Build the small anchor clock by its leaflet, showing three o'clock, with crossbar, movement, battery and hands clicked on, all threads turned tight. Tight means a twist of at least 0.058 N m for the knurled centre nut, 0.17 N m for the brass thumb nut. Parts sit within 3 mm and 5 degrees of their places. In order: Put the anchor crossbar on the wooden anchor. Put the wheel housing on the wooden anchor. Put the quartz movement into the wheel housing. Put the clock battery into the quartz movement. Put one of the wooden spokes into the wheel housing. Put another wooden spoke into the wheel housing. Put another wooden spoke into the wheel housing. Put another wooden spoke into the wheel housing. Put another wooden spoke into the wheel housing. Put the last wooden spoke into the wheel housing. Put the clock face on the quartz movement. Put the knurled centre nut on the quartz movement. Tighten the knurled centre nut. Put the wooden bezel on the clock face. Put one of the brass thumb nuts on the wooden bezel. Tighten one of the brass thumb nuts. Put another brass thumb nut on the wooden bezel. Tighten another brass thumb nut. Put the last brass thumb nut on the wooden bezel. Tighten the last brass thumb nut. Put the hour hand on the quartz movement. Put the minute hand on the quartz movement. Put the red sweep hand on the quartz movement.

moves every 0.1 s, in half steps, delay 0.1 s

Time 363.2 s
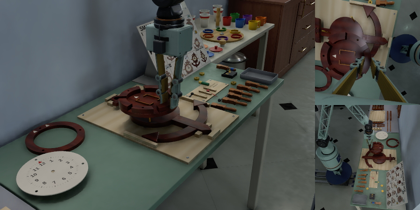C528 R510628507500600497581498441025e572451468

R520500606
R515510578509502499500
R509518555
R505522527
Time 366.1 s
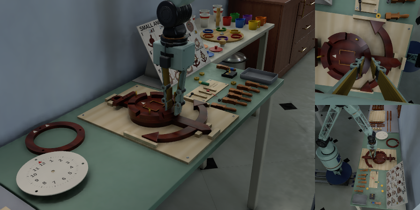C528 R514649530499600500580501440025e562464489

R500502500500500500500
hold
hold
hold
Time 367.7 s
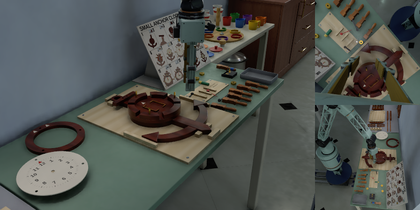C528 R531635555499600499495499400067e579459496

R538508559501584496500
R539508560503582499500
R538508559503582499500
R538508557503584499500
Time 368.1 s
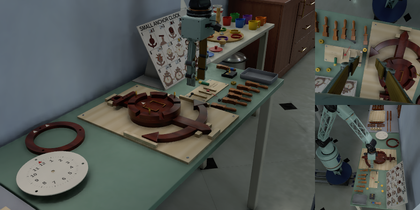C528 R539636568499600499436499423067e583462504

R538510559501584498500
R538508557503582499500
R538508559503584497500
R538506559503584497500
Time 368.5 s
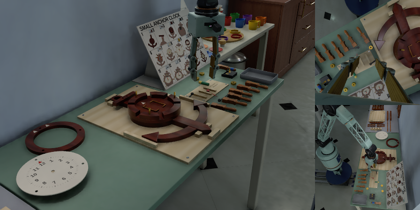C528 R548638581499600499403499477067e587465512

R538508559503582499500
R538508559503582499500
R538508559503584499500
R538508559503584499500
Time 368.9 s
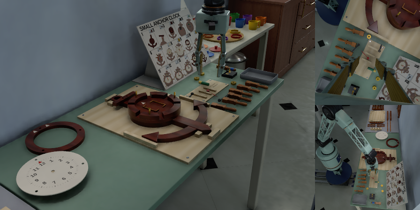C528 R556639594500600499408500540067e591469520

R538506559503582499500
R538508557501582498500
R538508559503584499500
R538506559503584499500
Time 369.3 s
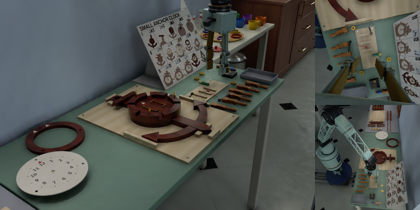C528 R564641607500600499450501587067e596474528

R538506557503584499500
R539510560503582499500
R542508565503582499500
R547510573503580499500
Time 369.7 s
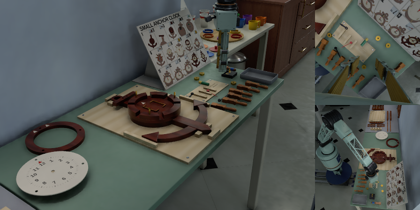C528 R573642620500600499512501599067e600479535

R551514579503568499500
R550518577503552499500
R541526562503530499500
R527530542504512500500
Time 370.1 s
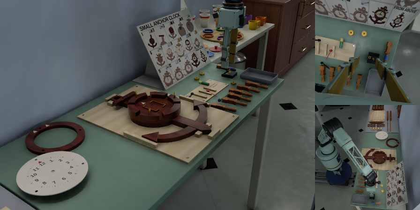C528 R584646636499600498556502583067e606488546

R513528522
R502522505
R498512499
hold
